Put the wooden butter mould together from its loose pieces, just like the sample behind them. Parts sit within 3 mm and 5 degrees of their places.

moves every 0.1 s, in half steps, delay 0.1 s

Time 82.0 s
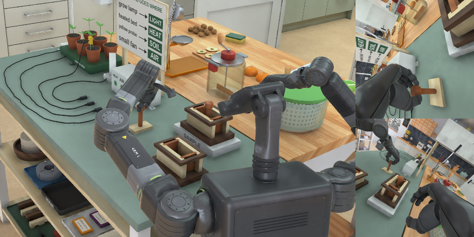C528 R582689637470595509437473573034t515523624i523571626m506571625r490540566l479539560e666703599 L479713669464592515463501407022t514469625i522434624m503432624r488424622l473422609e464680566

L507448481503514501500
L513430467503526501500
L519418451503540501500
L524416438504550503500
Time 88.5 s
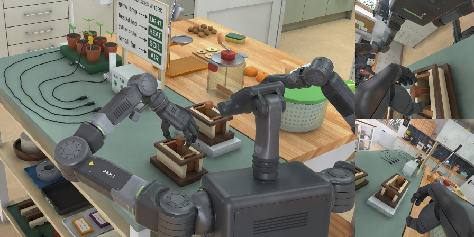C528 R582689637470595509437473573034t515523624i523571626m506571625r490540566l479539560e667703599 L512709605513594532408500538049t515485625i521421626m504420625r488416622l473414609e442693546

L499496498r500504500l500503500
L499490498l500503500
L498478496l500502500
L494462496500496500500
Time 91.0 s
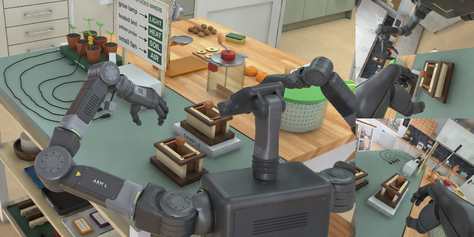C528 R581689637470595509437473573034t515523624i523571626m506571625r490540566l479539560e667703599 L488692602513593535401514501049t515485625i521421626m504421625r488421622l473419609e433689529

hold
hold
hold
hold
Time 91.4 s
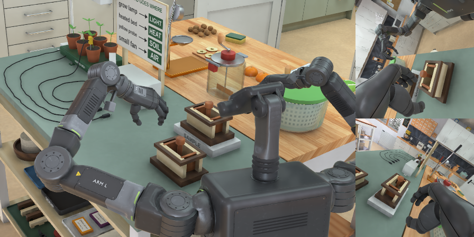C528 R581689637470595509437473573034t515523624i523571626m506571625r490540566l479539560e667703599 L488692602513593535401514501049t515485625i521421626m504421625r488421622l473419609e433689529

done
